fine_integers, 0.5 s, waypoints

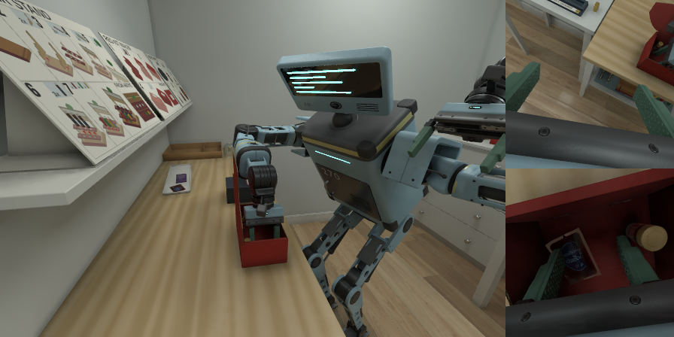R 528 98 22, 10 25 -96, 94 -34 1, 61. L 285 375 338, 74 0 -67, -4 -100 -5, 110. Base. Camera 812 566 478, -44 -83 -35, -88 47 -1
52798,9776,2215,-24312,-17140,-3446,6104,28482,37529,33787,-28491,927,-12641,11000,0,0,0

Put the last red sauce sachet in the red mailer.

52183,8154,11953,-25132,-16220,-3827,6105,28472,37529,33794,-28491,927,-12643,11000,-13,-13,0
